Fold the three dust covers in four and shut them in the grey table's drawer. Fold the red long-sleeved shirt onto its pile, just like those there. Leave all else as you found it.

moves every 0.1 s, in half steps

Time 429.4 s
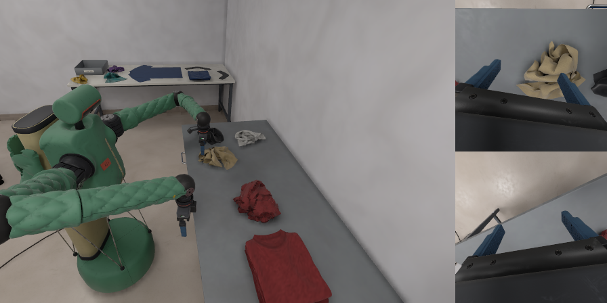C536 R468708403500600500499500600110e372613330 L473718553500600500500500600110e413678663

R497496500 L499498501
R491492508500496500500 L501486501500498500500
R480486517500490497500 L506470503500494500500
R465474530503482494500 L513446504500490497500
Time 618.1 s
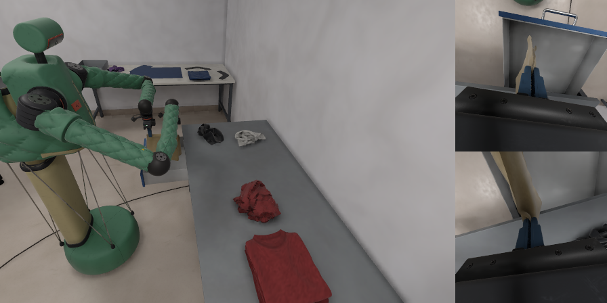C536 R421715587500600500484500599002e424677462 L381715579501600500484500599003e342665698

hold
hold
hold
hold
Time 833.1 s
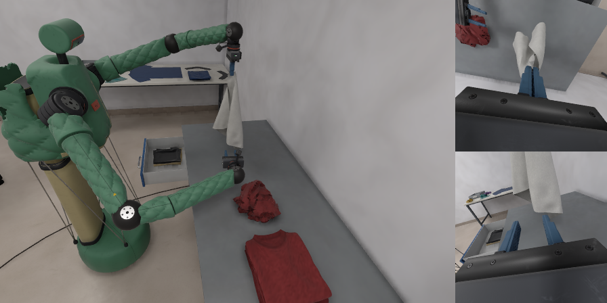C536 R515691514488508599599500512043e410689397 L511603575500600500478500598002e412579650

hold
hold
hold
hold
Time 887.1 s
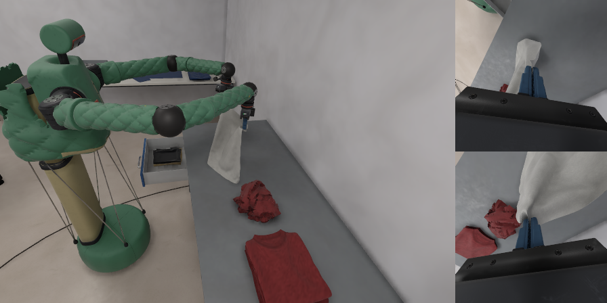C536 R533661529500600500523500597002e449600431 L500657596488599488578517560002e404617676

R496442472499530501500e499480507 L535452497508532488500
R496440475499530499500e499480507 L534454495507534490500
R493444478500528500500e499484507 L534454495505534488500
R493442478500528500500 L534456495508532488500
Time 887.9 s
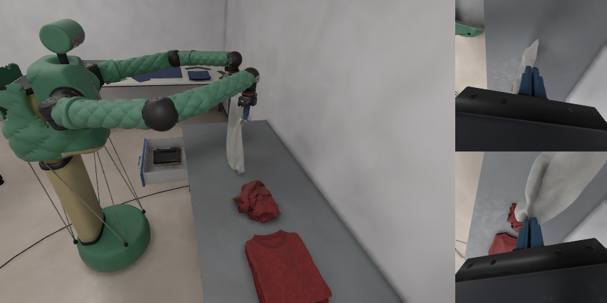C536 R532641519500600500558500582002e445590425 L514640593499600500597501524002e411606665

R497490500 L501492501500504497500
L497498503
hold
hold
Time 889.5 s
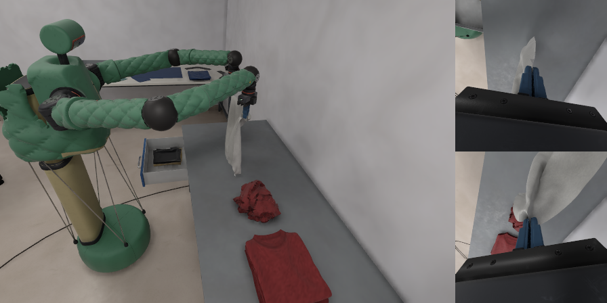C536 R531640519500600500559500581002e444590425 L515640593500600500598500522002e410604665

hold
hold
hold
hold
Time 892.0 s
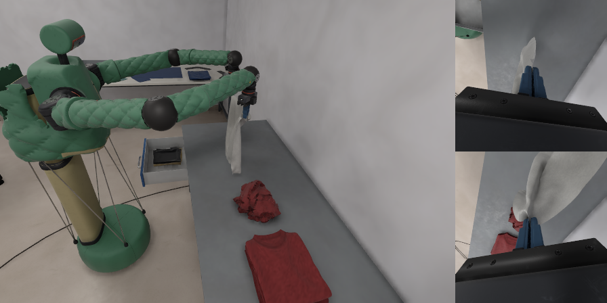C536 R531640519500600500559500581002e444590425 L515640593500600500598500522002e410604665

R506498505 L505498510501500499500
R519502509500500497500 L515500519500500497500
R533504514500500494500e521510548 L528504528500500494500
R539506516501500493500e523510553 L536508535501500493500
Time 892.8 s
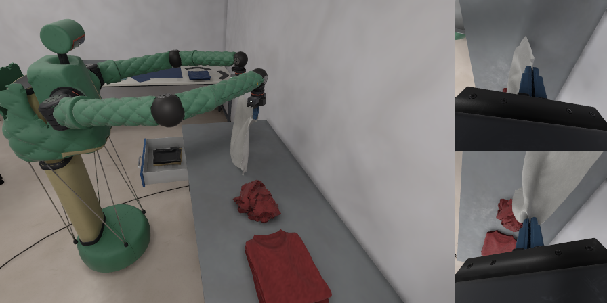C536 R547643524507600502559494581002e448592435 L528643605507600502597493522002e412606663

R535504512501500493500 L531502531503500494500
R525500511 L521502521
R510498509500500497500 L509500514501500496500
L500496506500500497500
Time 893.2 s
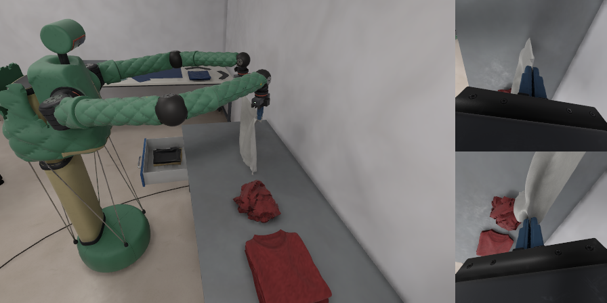C536 R552644526509600502559493581002e450593440 L533644609510599503597490522002e412606662

hold
hold
L496498502
hold
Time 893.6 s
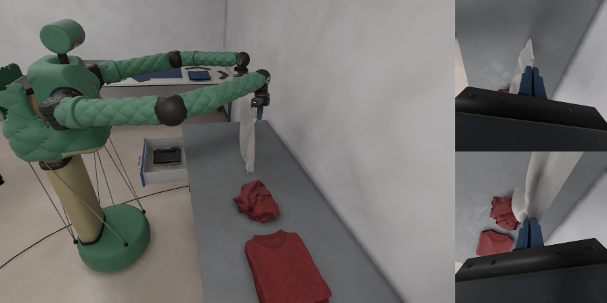C536 R551644526510600502559493581002e450593439 L533644609510599503597490522002e412606662

hold
hold
hold
hold
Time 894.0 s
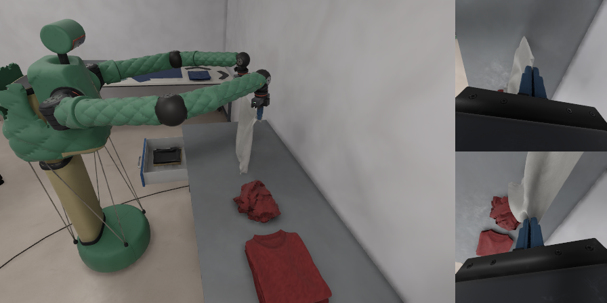C536 R552644526510600502559493581002e450593439 L533644609510599502597490522002e412606662

hold
R497496500
hold
hold
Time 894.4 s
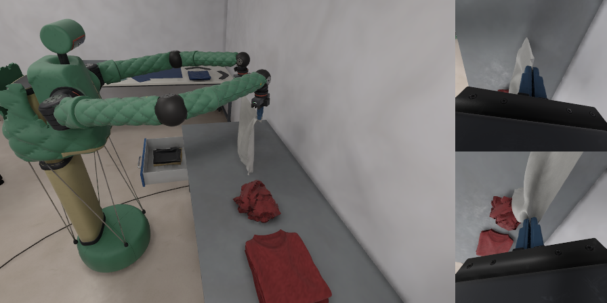C536 R552644526510600502559493581002e450593439 L533644609510599502597490522002e412606662

hold
R512500505503500494500e512510535 L512500505500500494500
R529504510504500487500 L532504510502500489500
R552508514505500480500 L553510515505500480500e525512460
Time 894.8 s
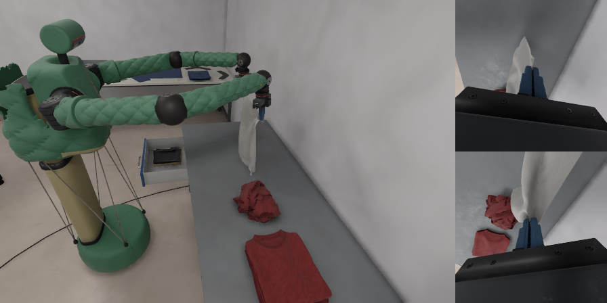C536 R556645527515599504558488581002e450593440 L537645610514599503596485522002e413607661

R568514517504500474500 L568514517507500474500e525514458
R570518517506500473500 L569518519507500471500e525522460
R560524516506500473500 L562526515506500473500e522528463
R539536511 L538540512503500481500
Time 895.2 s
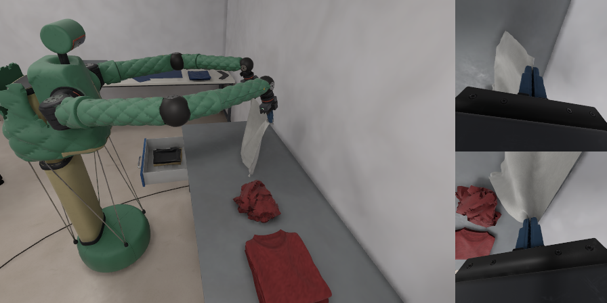C536 R570650530532595507555475580002e452596444 L551650613532595507592468521002e415608658

R512552505 L512552505
R483556498500500500500 L482558500500500500500
R460550494499500504500e504532501 L460552494499500504500
R443540489498500509500e500524492 L443542489498500509500
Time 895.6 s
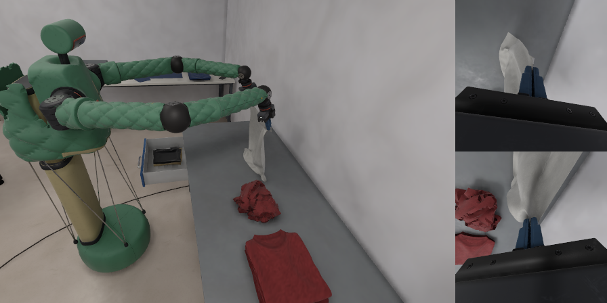C536 R566662529530595507555477580002e452602442 L547662612531595507592468521002e414614661

R430530488498500511500e499518489 L431532487496500513500
R425520484496500513500 L425520484495500514500
R421514483497500516500 L421516483497500516500
R425512484497500516500 L423514485497500516500
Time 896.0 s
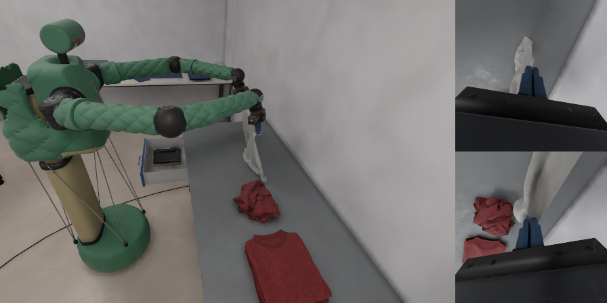C536 R551666526522597505557483580002e450602433 L533667609522597505595477521002e409617668

R424516486497500516500e498512490 L424516486495500517500e495514512
R427524486496500513500e500512492 L428522487495500514500e495514512
R431528487498500511500 L433528485498500511500
R437538487 L436540488499500507500
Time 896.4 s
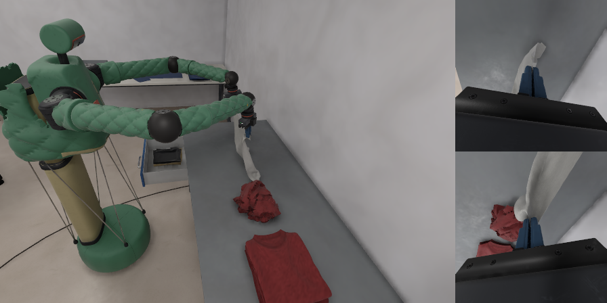C536 R538672523514599503558489581002e447602425 L519672606514599504597486522002e405619674

R440544489499500504500 L441546488499500504500
R441550488499500504500 L441550491497500506500
R444548490497500506500e501524496 L444550488
R443550489e501522496 L444550490499500504500
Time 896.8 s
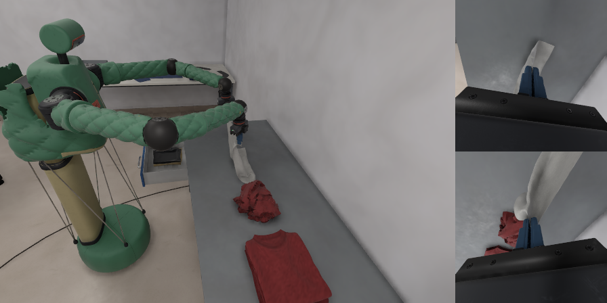C536 R526683520511599502558492581002e445606419 L508683603511599503597488522002e401625680

R441550491499500504500e498526490 L441552488499500504500
R441550488500500506500e500532492 L443550489499500504500
R443552486e498530490 L443550489499500504500
R443550489499500504500 L443552489497500506500e492530506
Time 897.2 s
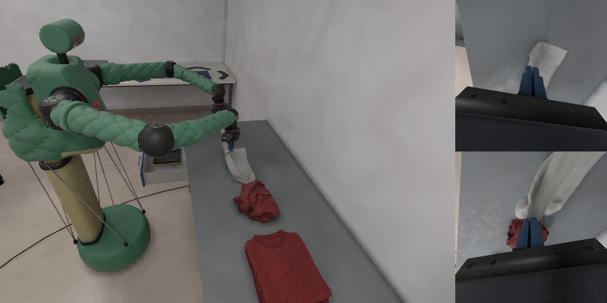C536 R515694518509600502559493581002e442610413 L496694601508600502597491522002e397630684

R444550490499500504500 L443550489
R443550489499500504500 L441552491499500504500
R443550489499500504500 L443550489499502504500
R443548489499500504500 L444550488499500504500
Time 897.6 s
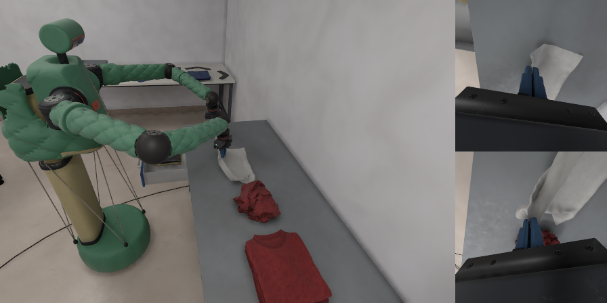C536 R504705515506600501559496581002e440614409 L485705598506600501597494522002e394635687

R441552488499500504500 L443550489499500504500
R444550488499500504500e501526499 L443552489497500506500e493532502
R446548489499500504500e500524500 L443550489497500506500e494528500
R444548490499500504500e501528501 L446550489499500504500
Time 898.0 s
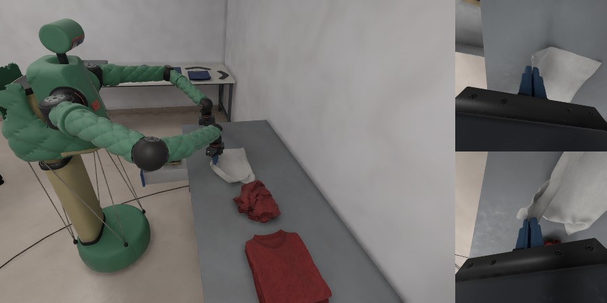C536 R493716513503600500559498581002e438619405 L474716596502600500597498522002e390640690

R446548489499500504500e500528500 L447548490499500504500
R454540491499500504500 L454540491
R466528493 L464528495500500503500
R479514497500500503500 L480514498
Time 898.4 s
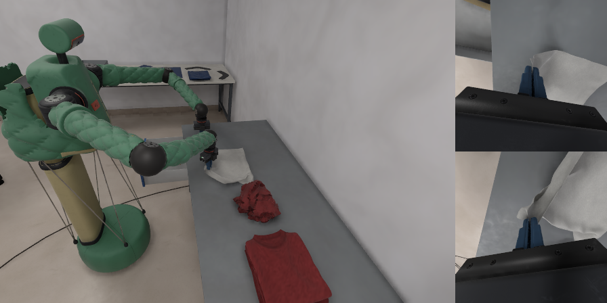C536 R485724511500600500559500581002e437622403 L466724594500600500598500522002e388645691

hold
R499496501 L497498500
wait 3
L499496501
hold
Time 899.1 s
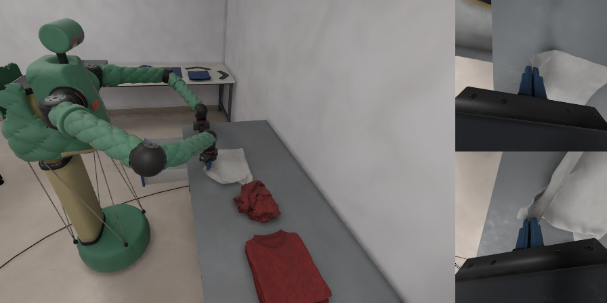C536 R484724511500600500559500581002e437623402 L466724594500600500598500522002e388645691

L499498501
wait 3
R504482504499496499500 L506482505
R516466506500490497500 L516466509500500497500
R529448513500486494500 L529448513
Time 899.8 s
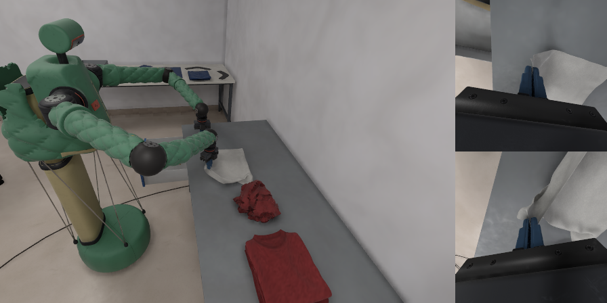C536 R486721512501600500556500583002e437622403 L468721595501600500598499522002e388644691

R536436514500482494500e516476525 L536436514501500496500e511494491
R541428518500478494500e516470527 L540428515501500496500e519470488
R542428516498478496500e516474525 L540432515501500496500e522460487
R542428516498478496500e514476526 L543426515501500496500
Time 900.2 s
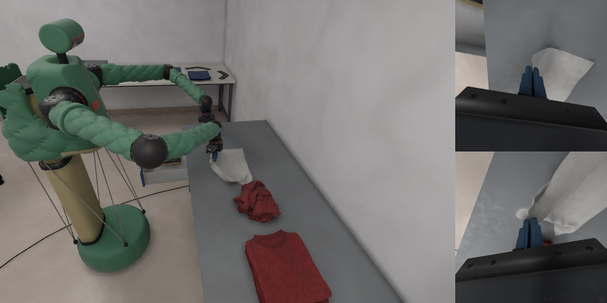C536 R495708514504600500544498590002e438615405 L476708597503600501598496522002e390637691

R540428515500478494500 L540428515501500496500
R540426515500478494500 L542426516501500493500
R540426515500478494500 L540426515
R543426517500478494500e518478534 L542428516501500496500
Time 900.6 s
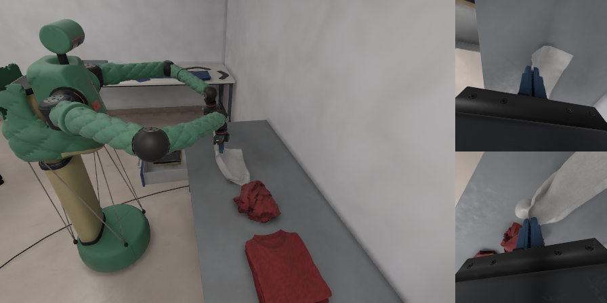C536 R504694517507600501529497596002e439610408 L485694600507600502597493522002e392631690

R545432516500480494500e516476533 L545432516501500496500
R549432517500478494500 L549434517501500493500
R550438516498476493500 L550440516501500493500
R556442518497476492500 L556440518502500491500
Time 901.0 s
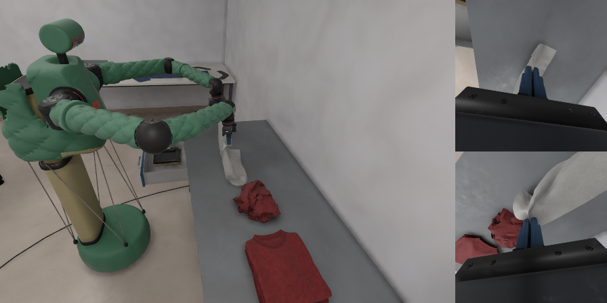C536 R514681520511599502514496599002e441605412 L495681603511599502597489522002e395625687

R560446516497476492500 L559444518502500491500e531476469
R562448518497476492500 L562448518502500491500
R562446518497474489500e523488553 L563446519502500491500
R560448516497476489500e523488555 L562450518502500491500
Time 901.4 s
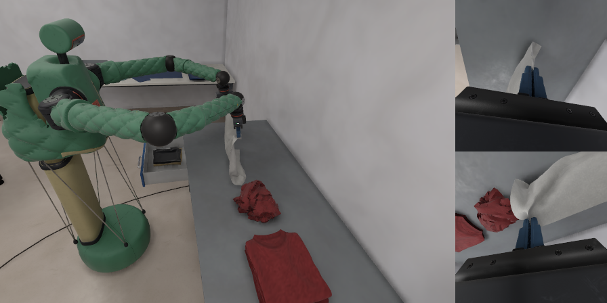C536 R527671523516599502496498600002e444601419 L509671607516599504596484521002e399619683

R562444518495476490500e522490557 L562448518502500491500
R560446516497476492500e523496558 L561446519502500491500
R562446518498474490500e523498558 L562446518501500490500
R563448516497476489500e523500561 L562446518501500490500
